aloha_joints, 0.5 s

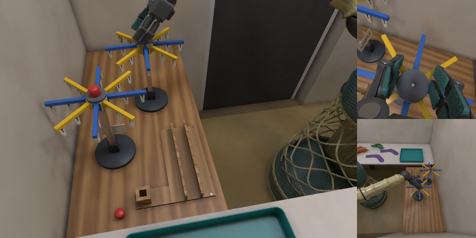R joints 143 49 34 95 89 49 53, 892 -448 1051, 62 -13 -77, -20 -98 0, 57. Torso joints 503. Base. Camera 1056 314 1497, -24 -60 -76, -93 37 0
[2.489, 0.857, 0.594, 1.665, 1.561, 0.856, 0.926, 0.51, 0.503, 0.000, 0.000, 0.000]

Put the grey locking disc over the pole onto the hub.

[2.478, 0.860, 0.587, 1.673, 1.542, 0.841, 0.943, 0.43, 0.503, 0.000, 0.000, 0.000]
